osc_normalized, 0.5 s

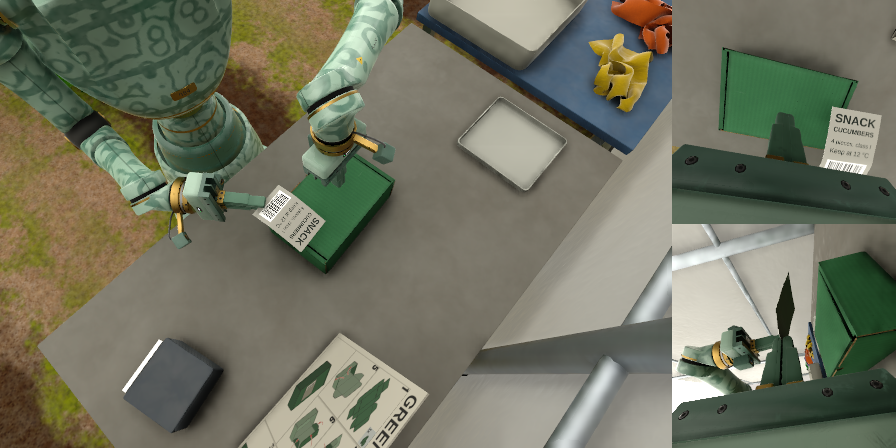R 510 -9 161, 66 75 -1, 1 -1 -100, 0. L 560 134 178, 7 2 -100, 28 -96 -1, 0. Base. Camera 831 -68 813, -29 22 -93, 58 82 1

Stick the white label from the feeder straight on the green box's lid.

[-0.039, 0.525, -0.204, -0.003, 0.005, -0.072, 1.00, 0.000, 0.000, 0.000, 0.000, 0.000, 0.000, 1.00, 0.000, 0.000, 0.000]
